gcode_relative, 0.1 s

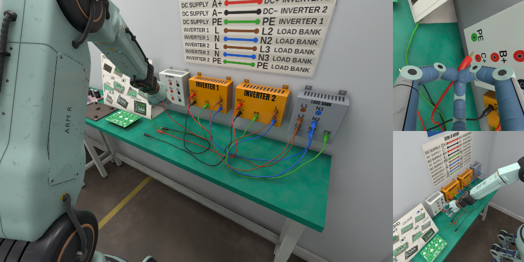R 557 304 144, 62 34 -71, 70 -65 30, 1, tips 0 -9 133, 5 3 131, -8 7 133. Camera -2 -275 519, 66 47 -58, 55 -84 -6

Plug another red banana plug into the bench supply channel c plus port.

G91 G1 X0.2 Y1.4 Z0.1 A0.6 B0.3 C-3.8 S0.0
